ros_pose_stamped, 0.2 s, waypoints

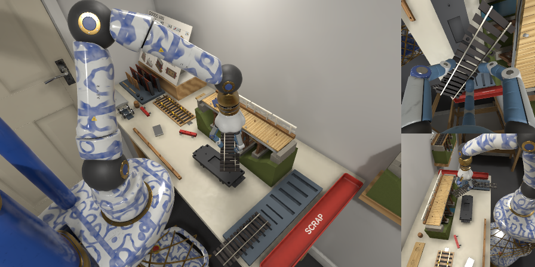R 402 -151 195, 2 -2 -100, 58 -81 3, 44, tips 0 -34 147, 21 17 145, -22 17 145. Base. Camera -23 -452 778, 49 51 -71, 64 -76 -10
pose: {position: {x: 0.4024, y: -0.1513, z: 0.1953}, orientation: {x: 0.952, y: 0.304, z: 0.008, w: 0.014}}
gripper: {position: 0.0436}
thumb: {thumb_x: 0.0000, thumb_y: -0.0340, thumb_z: 0.1469}
index: {index_x: 0.0213, index_y: 0.0173, index_z: 0.1448}
middle: {middle_x: -0.0219, middle_y: 0.0173, middle_z: 0.1449}
base: {forward: 0.0000, left: 0.0000, turn_left: 0.000}

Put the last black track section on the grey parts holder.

pose: {position: {x: 0.3673, y: -0.1832, z: 0.1772}, orientation: {x: 0.973, y: 0.229, z: 0.005, w: 0.018}}
gripper: {position: 0.0290}
thumb: {thumb_x: 0.0000, thumb_y: -0.0228, thumb_z: 0.1438}
index: {index_x: 0.0184, index_y: 0.0109, index_z: 0.1430}
middle: {middle_x: -0.0191, middle_y: 0.0108, middle_z: 0.1432}
base: {forward: -0.0002, left: -0.0001, turn_left: 0.000}
